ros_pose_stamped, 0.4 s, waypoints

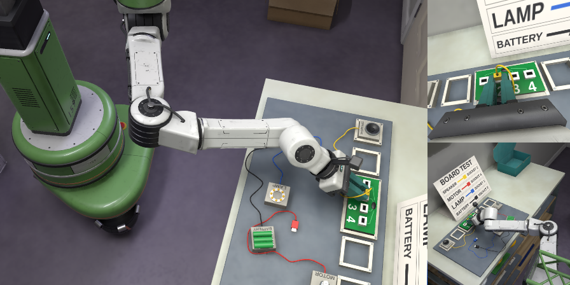R 929 -395 56, 76 -9 -64, -13 -99 0, 15. Camera 652 -948 1075, -8 54 -84, 99 13 -2
pose: {position: {x: 0.9291, y: -0.3947, z: 0.0564}, orientation: {x: 0.904, y: -0.059, z: 0.423, w: 0.025}}
gripper: {position: 0.0147}

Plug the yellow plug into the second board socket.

pose: {position: {x: 0.9289, y: -0.3948, z: 0.0549}, orientation: {x: 0.904, y: -0.058, z: 0.424, w: 0.025}}
gripper: {position: 0.0297}
